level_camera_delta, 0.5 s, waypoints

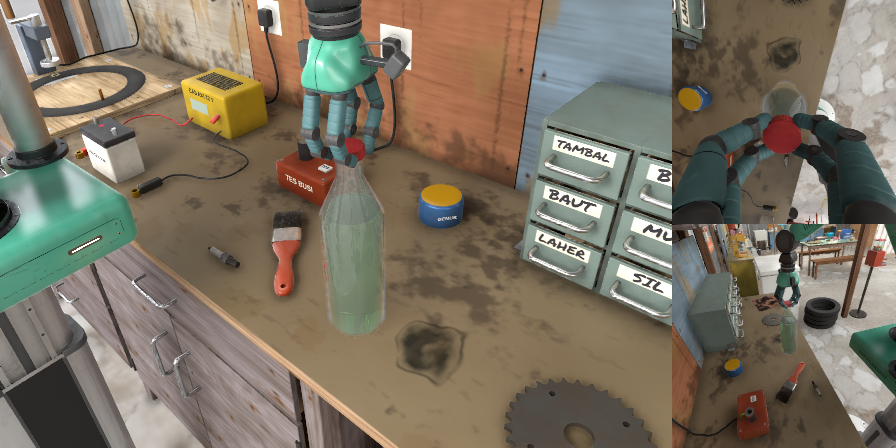R -6 339 637, 3 100 1, -56 2 -83, 21, tips 19 -20 145, 18 17 144, -18 15 143, -18 -17 144. Camera 643, -3 58 81, 100 6 0

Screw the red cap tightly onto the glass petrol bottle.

R497498497499503504485t499527487i500465482m500467482r500534483
